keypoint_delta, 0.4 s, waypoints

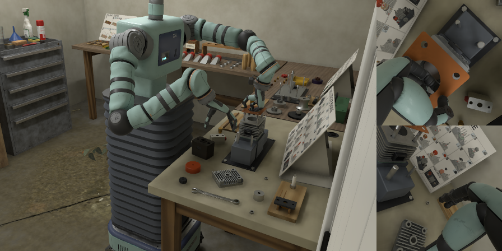R 129 502 1119, 0 100 0, 100 0 -4, 81, tips 13 -10 103, 18 89 104, 3 89 105. L 250 504 1305, -66 64 39, -61 -76 22, 0, tips 15 -30 90, 16 -43 91, 6 -37 53. Base. Camera 694, 1 41 91, 100 -3 0

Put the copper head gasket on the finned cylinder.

Rt500500500i500500500m500500500 L501511501498499499498499499t501497499i500504498m500500500 B500500500
